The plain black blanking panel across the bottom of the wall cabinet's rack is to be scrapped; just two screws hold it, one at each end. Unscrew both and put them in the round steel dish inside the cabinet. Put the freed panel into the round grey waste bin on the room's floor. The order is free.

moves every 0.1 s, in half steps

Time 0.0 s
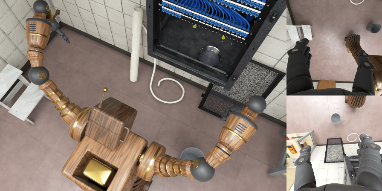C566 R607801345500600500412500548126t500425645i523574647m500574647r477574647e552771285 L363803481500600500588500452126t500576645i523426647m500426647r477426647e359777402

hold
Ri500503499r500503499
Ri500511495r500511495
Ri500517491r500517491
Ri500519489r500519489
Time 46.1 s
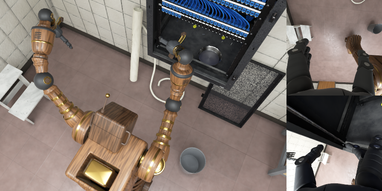C566 R524799466466551579583556499060t500461645i523599633m500539647r477599633e533848387 L363818481500600500588500452126t500576645i523426647m500426647r477426647e359792402

R496496494484510523500t500505500m500492500
R493500496484510523500t500505500
R490506502484510523500t500505500m500491500
R488522512481508524500t500505500m500495500
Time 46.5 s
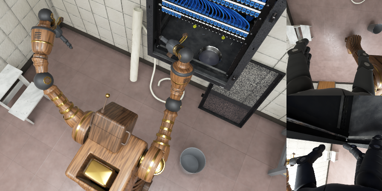C566 R522800466462555575569571483046t500466645i523599633m500530647r477599633e533846387 L363818481500600500588500452126t500576645i523426647m500426647r477426647e359792402

R485538522480508523500t500506500m500495500
R482556531478508522500t500506500m500495500
R479570539478506522500t500506500m500495500
R478570536480504519500t500506500m500495500
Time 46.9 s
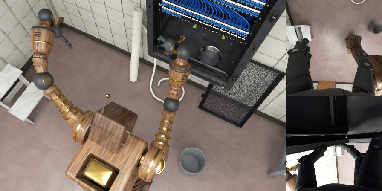C566 R518812472457559568556577469036t500472645i523599633m500525647r477599633e530849388 L363818481500600500588500452126t500576645i523426647m500426647r477426647e359792402

R480562531484504514500t500506500m500495500
R485548522488504510500t500506500m500495500
R488532512492502507500t500508498i500503497m500489497r500503497
R494514504496502504500t500503500i500504496m500498500r500504496
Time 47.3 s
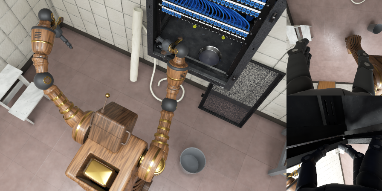C566 R514823477453562563548578459020t500479645i523598633m500517646r477598633e528854389 L363818481500600500588500452126t500576645i523426647m500426647r477426647e359792402

R499504502t500510497i500502498m500487496r500502498
Rt500499500i500504496m500503501r500504496
hold
Rt500496501i500504496r500504496
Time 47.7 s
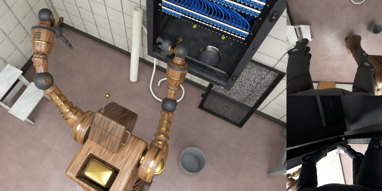C566 R514824478453562563547578459018t500481644i523598633m500517646r477598633e527854389 L363818481500600500588500452126t500576645i523426647m500426647r477426647e359792402

hold
R501498498
R502498496
hold
Ri500504496r500504496
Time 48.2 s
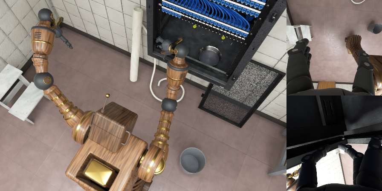C566 R515823477453562563547578459021t500480645i523597634m500519646r477597634e528855389 L363818481500600500588500452126t500576645i523426647m500426647r477426647e359792402

hold
hold
R497520505
R496540509i500504497r500504497
R496546512
